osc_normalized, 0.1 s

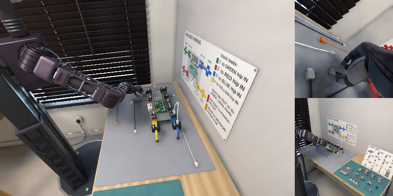R 554 -76 43, 32 -1 -95, 89 35 30, 13, tips 12 22 104, 13 57 105, 5 36 62, -9 34 55, -18 33 50. Base. Camera 133 -836 646, 43 67 -60, 81 -59 -8

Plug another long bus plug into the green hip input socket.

[0.015, 0.003, -0.034, -0.006, -0.022, -0.005, 0.69, 0.000, 0.000, 0.000, 0.000, 0.000, 0.000, 0.000, 0.000, 0.000, 0.000, 0.000, 0.000, 0.000, 0.000, 0.000, 0.000, 0.000, 0.000]
